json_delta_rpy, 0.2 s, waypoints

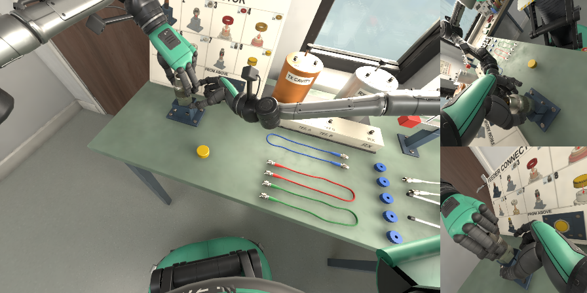R 574 -27 89, 24 91 -34, 97 -25 1, 52, tips 15 1 124, 15 92 126, 6 43 74, -10 40 66, -21 39 60. L 581 8 115, 13 -9 -99, 76 64 4, 43, tips 19 -15 125, 24 -74 126, 6 -74 125, -10 -43 55, -22 -41 51. Base. Camera 182 -15 419, 52 -13 -84, -17 -98 4

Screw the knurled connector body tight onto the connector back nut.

{"right": {"position": {"x": 1.8, "y": 11.9, "z": -4.3}, "rotation": {"roll": -0.4, "pitch": 0.2, "yaw": -0.4}, "grip": 0.55, "index": {"index_x": -0.1, "index_y": 0.7, "index_z": -0.7}, "middle": {"middle_x": 0.0, "middle_y": 0.1, "middle_z": -0.2}, "ring": {"ring_x": 0.0, "ring_y": 0.1, "ring_z": 0.0}, "little": {"little_x": 0.2, "little_y": 0.0, "little_z": 0.1}}, "left": {"position": {"x": 1.2, "y": 1.0, "z": 0.0}, "rotation": {"roll": 1.9, "pitch": 3.6, "yaw": 7.8}, "grip": 0.61, "thumb": {"thumb_x": -3.4, "thumb_y": 7.1, "thumb_z": 0.0}, "index": {"index_x": 0.0, "index_y": -9.6, "index_z": 0.0}, "middle": {"middle_x": 0.0, "middle_y": -7.7, "middle_z": 0.0}, "ring": {"ring_x": 0.0, "ring_y": 2.1, "ring_z": 4.2}, "little": {"little_x": 0.0, "little_y": 1.1, "little_z": 2.6}}, "base": {"forward": 0.0, "left": 0.2, "turn_left": 0.0}}
